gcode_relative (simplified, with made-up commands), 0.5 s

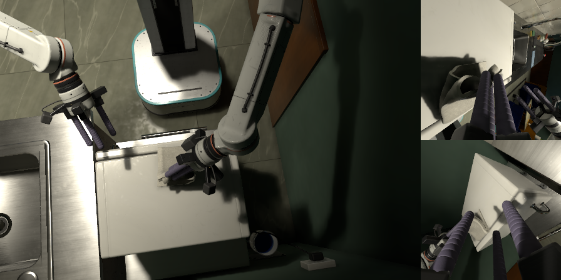R 665 -201 1148, 75 24 -61, -3 -92 -39, 63. L 780 -21 1129, 18 -72 -66, 17 -64 75, 9. Camera 926 58 2038, -24 4 -97, 14 99 1

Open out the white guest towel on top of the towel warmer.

T1 G91 G1 X25.4 Y23.3 Z-8.0 A0.4 B-0.5 C11.5 S48.9
T2 G91 G1 X-5.7 Y3.2 Z15.1 A0.5 B0.0 C0.0 S4.9
